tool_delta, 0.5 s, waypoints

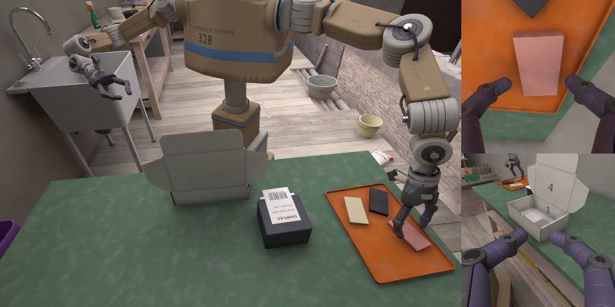R -392 366 748, 78 25 -57, -59 1 -81, 22, tips 0 -20 146, 0 19 147. L 448 578 331, 11 95 -29, 94 0 35, 59, tips 0 38 146, 0 -38 147. Base. Camera 615, -3 66 75, 100 5 0

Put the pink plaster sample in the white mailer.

Rt500500499i500500500 L505500514500500500501t500500500i500500499 B500500500
